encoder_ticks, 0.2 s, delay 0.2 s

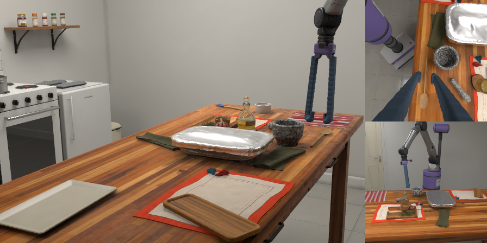R joints 89 33 106 8 46 44, 82 -629 104, 9 8 -99, 67 -75 1, 47. Torso joints 193. Camera 1117 1059 532, -25 -94 -22, -97 26 -2
3059,2420,3258,2136,2566,2546,47,193

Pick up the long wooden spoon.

3027,2410,3300,2051,2482,2607,47,193
